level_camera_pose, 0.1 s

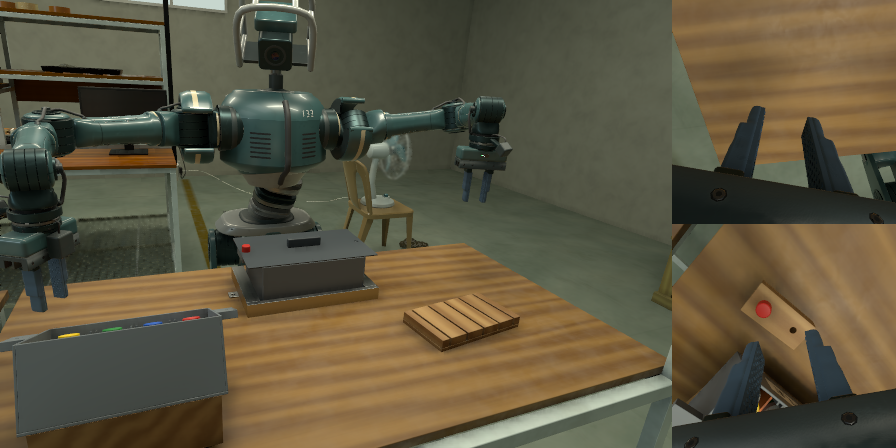R -441 365 642, 0 100 1, 13 -1 99, 36. L 358 267 1066, 0 100 1, -100 0 -3, 33. Base. Camera 492, 2 32 95, 100 -6 0
R390591411500600501513499599036 L590567517500600501400500497033 B500500500

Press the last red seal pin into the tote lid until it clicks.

R387600407499600500514500599036
